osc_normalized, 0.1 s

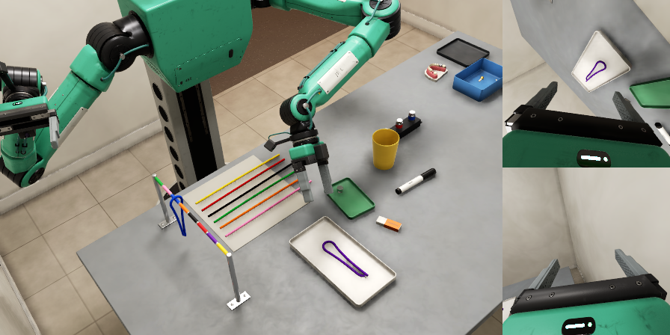R 456 -587 1271, 94 -33 -7, -32 -94 7, 110. L 675 -40 944, 66 -24 -71, -31 78 -55, 110. Camera 1392 -623 1926, -63 36 -69, 57 81 -10

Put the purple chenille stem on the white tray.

[0.000, 0.000, 0.000, 0.000, 0.000, 0.000, -1.00, -0.011, 0.006, 0.034, 0.000, 0.000, 0.000, -1.00]
